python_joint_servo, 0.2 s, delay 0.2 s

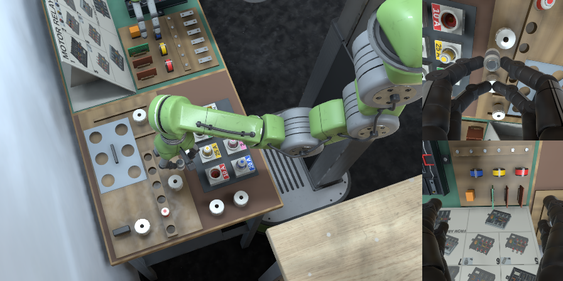R joints 22 -33 88 61 113 156 2, 415 -331 208, 0 0 -100, 0 100 0, 126, tips 18 -74 147, 18 74 147, -18 74 147, -18 -74 147. L joints -18 -7 39 85 112 156 -39, 454 74 130, 2 0 -100, 99 17 2, 17, tips 19 16 147, 18 -17 146, -18 -8 144, -18 7 144. Torso joints 780. Base. Camera 513 488 1261, -13 -35 -93, -94 33 1
right.servo_j([0.377, -0.577, 1.541, 1.061, 1.974, 2.719, 0.027])
right.gripper.move(0.126)
right.move_thumb(0.018, -0.074, 0.147)
right.move_index(0.018, 0.074, 0.147)
right.move_middle(-0.018, 0.074, 0.147)
right.move_ring(-0.018, -0.074, 0.147)
left.servo_j([-0.322, -0.125, 0.684, 1.482, 1.962, 2.729, -0.686])
left.gripper.move(0.017)
left.move_thumb(0.019, 0.016, 0.147)
left.move_index(0.018, -0.017, 0.146)
left.move_middle(-0.018, -0.008, 0.144)
left.move_ring(-0.018, 0.007, 0.144)
torso.move(0.780)
base.move(0.000, 0.000, 0.000)

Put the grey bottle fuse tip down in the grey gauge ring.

right.servo_j([0.377, -0.573, 1.537, 1.060, 1.975, 2.718, 0.029])
left.servo_j([-0.613, -0.346, 0.743, 1.668, 1.852, 2.851, -0.506])
left.gripper.move(0.002)
left.move_thumb(0.019, 0.009, 0.144)
left.move_index(0.018, -0.009, 0.144)
left.move_middle(-0.018, -0.008, 0.143)
left.move_ring(-0.018, 0.007, 0.143)
